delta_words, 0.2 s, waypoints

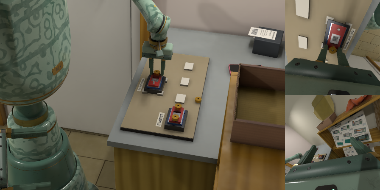R -205 687 659, 97 10 22, 17 37 -91, 110. L 62 1003 1431, 0 100 -1, -98 0 18, 31. Base. Camera 1071, 0 62 79, 100 -1 0

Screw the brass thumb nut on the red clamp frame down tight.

R left 1 L up 1 cw 15 close 18 B500500500
